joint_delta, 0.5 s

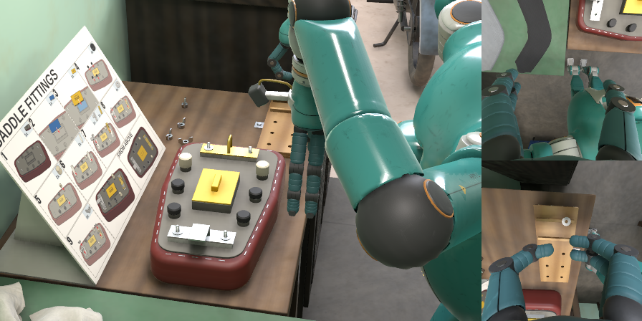R joints 100 106 -87 122 -80 76 30, 383 -396 83, 1 0 -100, -99 -10 -1, 22, tips 0 -20 129, 12 18 130, -12 19 130. L joints 121 93 -58 128 -50 106 -19, 300 250 291, 0 0 -100, 0 -100 0, 126, tips 0 75 145, 12 -74 147, -12 -74 147. Torso joints 439. Base. Camera 239 1149 912, 14 -82 -56, -98 -18 1

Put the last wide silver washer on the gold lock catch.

R472523485498485470539501t500500500i500500500m500500500 B500500500
